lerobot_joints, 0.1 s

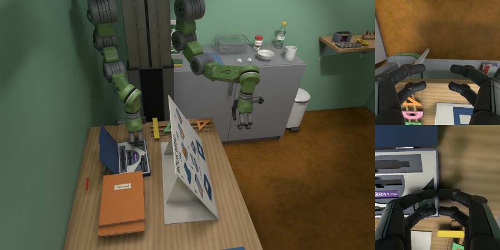R joints -15 -22 54 72 133 131 -36, 430 -100 874, 0 0 -100, -100 -6 0, 2, tips 18 -10 130, 18 8 131, -18 9 131, -18 -10 131. L joints 27 -14 66 57 126 140 -82, 452 388 941, 0 -1 -100, 100 0 0, 42, tips 18 29 131, 18 -29 131, -18 -29 131, -18 29 130. Torso joints 780. Base. Camera 1358 -29 1703, -77 14 -63, 16 99 2
{"right_j1.pos": -15.4, "right_j2.pos": -22.0, "right_j3.pos": 53.8, "right_j4.pos": 72.4, "right_j5.pos": 132.5, "right_j6.pos": 131.0, "right_j7.pos": -35.6, "right_grip.pos": 2, "right_thumb_x.pos": 18.5, "right_thumb_y.pos": -9.9, "right_thumb_z.pos": 130.4, "right_index_x.pos": 18.4, "right_index_y.pos": 8.5, "right_index_z.pos": 130.6, "right_middle_x.pos": -18.4, "right_middle_y.pos": 8.6, "right_middle_z.pos": 130.9, "right_ring_x.pos": -18.4, "right_ring_y.pos": -10.0, "right_ring_z.pos": 130.9, "left_j1.pos": 27.5, "left_j2.pos": -13.6, "left_j3.pos": 65.8, "left_j4.pos": 57.0, "left_j5.pos": 126.3, "left_j6.pos": 140.3, "left_j7.pos": -81.6, "left_grip.pos": 33, "left_thumb_x.pos": 18.4, "left_thumb_y.pos": 29.3, "left_thumb_z.pos": 131.1, "left_index_x.pos": 18.4, "left_index_y.pos": -28.8, "left_index_z.pos": 130.8, "left_middle_x.pos": -18.4, "left_middle_y.pos": -28.7, "left_middle_z.pos": 130.8, "left_ring_x.pos": -18.4, "left_ring_y.pos": 29.2, "left_ring_z.pos": 130.4, "t1.pos": 780.0, "forward.pos": 0.0, "left.pos": 0.0, "turn_left.pos": 0.0}

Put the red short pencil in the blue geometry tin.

{"right_j1.pos": -15.6, "right_j2.pos": -24.7, "right_j3.pos": 54.5, "right_j4.pos": 74.5, "right_j5.pos": 132.3, "right_j6.pos": 131.3, "right_j7.pos": -35.7, "right_grip.pos": 0, "right_thumb_x.pos": 18.5, "right_thumb_y.pos": -4.9, "right_thumb_z.pos": 127.4, "right_index_x.pos": 18.4, "right_index_y.pos": 0.5, "right_index_z.pos": 125.6, "right_middle_x.pos": -18.4, "right_middle_y.pos": 0.6, "right_middle_z.pos": 125.9, "right_ring_x.pos": -18.4, "right_ring_y.pos": 0.0, "right_ring_z.pos": 124.9, "left_j1.pos": 27.5, "left_j2.pos": -13.8, "left_j3.pos": 65.9, "left_j4.pos": 57.1, "left_j5.pos": 126.2, "left_j6.pos": 140.4, "left_j7.pos": -81.6, "left_grip.pos": 34, "left_thumb_x.pos": 18.4, "left_thumb_y.pos": 29.3, "left_thumb_z.pos": 131.1, "left_index_x.pos": 18.4, "left_index_y.pos": -29.0, "left_index_z.pos": 130.9, "left_middle_x.pos": -18.4, "left_middle_y.pos": -28.9, "left_middle_z.pos": 130.9, "left_ring_x.pos": -18.4, "left_ring_y.pos": 28.9, "left_ring_z.pos": 131.1, "t1.pos": 780.0, "forward.pos": -0.1, "left.pos": -0.1, "turn_left.pos": 0.0}
